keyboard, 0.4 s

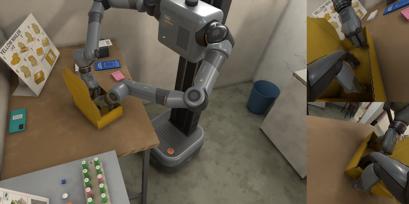R -299 918 931, -19 98 4, 65 16 -74, 36, tips 17 20 123, 26 74 125, 6 73 125, -13 42 70. L -218 925 806, -1 100 0, 92 1 -39, 61, tips 16 -7 123, 27 -84 125, 6 -84 124, -13 -40 65. Base. Camera 1743, 4 72 69, 100 -5 0

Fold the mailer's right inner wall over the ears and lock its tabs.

R> d1 r13 s1 index 0 1 0 middle 0 1 0 ring 0 -2 -2 L> x3
